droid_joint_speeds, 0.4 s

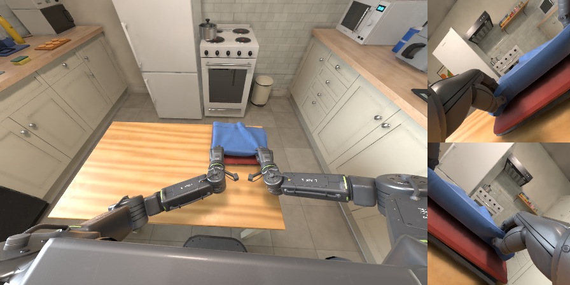R joints 58 49 -109 107 -32 -65 117, 525 -183 56, 57 2 -82, 82 3 57, 1, tips 15 37 102, 18 53 106, 3 50 105, -11 46 103, -24 46 92. L joints 24 16 -67 96 -42 -69 82, 519 3 55, 57 2 -82, -82 -3 -57, 2, tips 15 -36 102, 19 -52 106, 6 -49 105, -10 -44 103, -23 -44 92. Torso joints 740. Base. Head 4 52. Camera 128 4 643, 61 4 -79, 7 -100 0

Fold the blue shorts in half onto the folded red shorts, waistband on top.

[0.00, 0.01, 0.00, 0.02, 0.00, -0.01, -0.01, 1.00, -0.011, -0.045, 0.045, 0.002, 0.027, 0.019, -0.002, 0.014, 0.009, 0.000, 0.000, 0.000, 0.000, 0.003, 0.000, 0.00, 0.00, 0.00, 0.02, 0.00, -0.01, -0.01, 1.00, -0.009, 0.044, 0.043, 0.002, -0.029, 0.021, -0.002, -0.015, 0.009, -0.003, -0.013, 0.004, 0.000, 0.000, 0.000, 0.000, 0.000, 0.000, 0.000, 0.00, 0.00]
